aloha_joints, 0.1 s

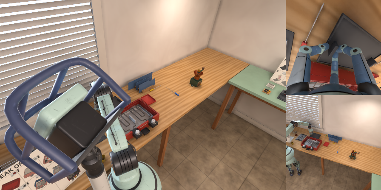R joints 44 56 65 -3 53 72, 453 -471 52, -3 -10 -99, -41 -91 10, 11, tips 0 -21 144, 8 8 142, -2 7 144. Torso joints 317. Base. Camera -239 394 1103, 27 -72 -64, -92 -39 4
[0.761, 0.971, 1.142, -0.051, 0.924, 1.263, 0.08, 0.000, -0.021, 0.144, 0.008, 0.008, 0.142, -0.002, 0.007, 0.144, 0.317, 0.000, 0.000, 0.000]

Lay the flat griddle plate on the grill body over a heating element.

[0.756, 0.966, 1.147, -0.070, 0.921, 1.279, 0.06, 0.000, 0.001, 0.133, -0.012, -0.007, 0.126, 0.020, -0.011, 0.122, 0.317, 0.000, 0.000, 0.000]
